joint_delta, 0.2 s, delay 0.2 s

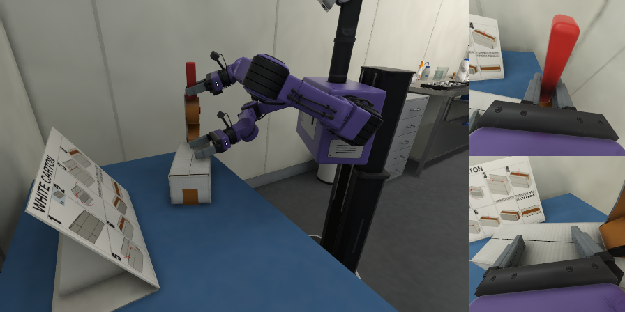R joints 65 22 95 112 -161 -82 -77, 546 82 126, 90 35 -26, 37 -93 0, 94. L joints 115 15 84 103 -102 -107 -44, 574 -26 319, 94 6 -33, 11 -99 13, 26. Torso joints 648. Base. Camera 389 882 473, 1 -91 -42, -100 -2 1

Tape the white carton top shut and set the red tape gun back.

R489459508506552359555501 L501543494541487517509474 T501 B500500500
